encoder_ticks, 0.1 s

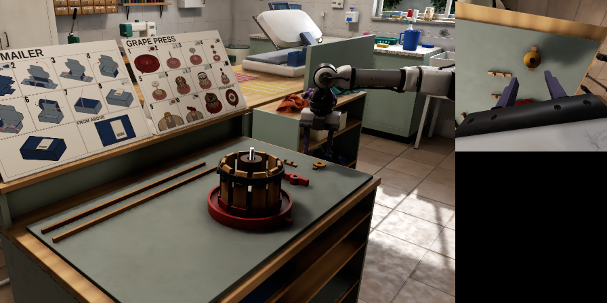R joints 70 94 -90 101 -86 89 -80, 723 -169 957, 0 0 -100, -94 -35 0, 54. Torso joints 677. Base. Camera 182 882 1412, 60 -71 -37, -76 -65 2
2843,3121,1023,3196,1074,3060,1142,54,677,0,0,2048

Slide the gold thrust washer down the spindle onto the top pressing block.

2861,3114,1011,3182,1061,3048,1160,54,676,0,0,2048
